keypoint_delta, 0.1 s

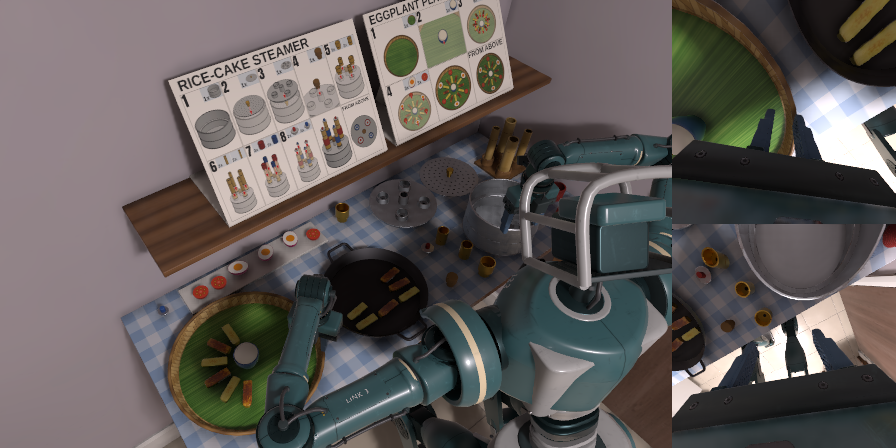R 454 903 829, 1 100 0, 95 0 32, 76. L -41 1037 576, 0 100 0, 95 0 -30, 27. Base. Camera 1090, 0 74 67, 100 0 0

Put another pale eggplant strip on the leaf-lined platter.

R500500500 L545500531498500495502500505 B500500500
